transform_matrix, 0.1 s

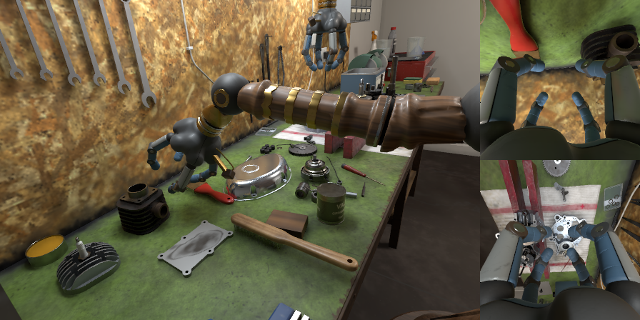R 613 -354 267, 2 2 -100, 68 -73 0, 49, tips 0 -34 179, 35 0 179, 0 35 179, -35 0 179. L 765 258 86, 69 11 -71, -54 74 -41, 85, tips 0 53 179, 52 0 179, 0 -52 179, -52 0 179. Camera 217 641 387, 59 -70 -41, -79 -61 -10
right matrix: 0.730 0.683 0.023 0.613 0.682 -0.731 0.016 -0.354 0.028 0.004 -1.000 0.267; gripper: 0.049; thumb: 0.000 -0.034 0.179; index: 0.035 0.000 0.179; middle: 0.000 0.035 0.179; ring: -0.035 0.000 0.179
left matrix: -0.482 -0.538 0.691 0.765 -0.666 0.738 0.110 0.258 -0.570 -0.407 -0.714 0.086; gripper: 0.085; thumb: 0.000 0.053 0.179; index: 0.052 0.000 0.179; middle: 0.000 -0.052 0.179; ring: -0.052 0.000 0.179

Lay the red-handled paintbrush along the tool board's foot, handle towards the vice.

right matrix: 0.730 0.683 0.024 0.613 0.682 -0.731 0.016 -0.354 0.028 0.005 -1.000 0.267
left matrix: -0.482 -0.538 0.692 0.765 -0.666 0.738 0.110 0.257 -0.570 -0.407 -0.714 0.086; gripper: 0.093; thumb: 0.000 0.057 0.179; index: 0.056 0.000 0.179; middle: 0.000 -0.056 0.179; ring: -0.056 0.000 0.179
